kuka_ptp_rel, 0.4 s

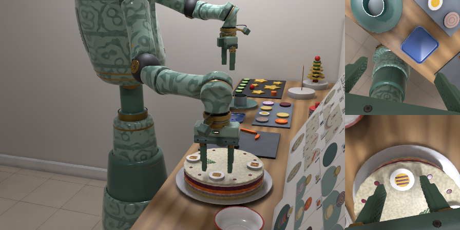R joints 1 30 53 69 55 -113 93, 199 -664 938, 1 -1 -100, -93 38 -1, 56. L joints 66 9 -83 86 101 -110 111, 412 -11 1072, 0 0 -100, 0 -100 0, 110. Torso joints 537. Base. Camera -25 -1534 1391, 12 94 -32, 99 -14 -3

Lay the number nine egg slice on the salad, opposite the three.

R: PTP_REL {A1 0.25, A2 -11.69, A3 -1.47, A4 19.53, A5 1.88, A6 -14.33, A7 11.10}
L: PTP_REL {A1 0.00, A2 -0.04, A3 -0.01, A4 -0.05, A5 0.00, A6 0.00, A7 0.00}
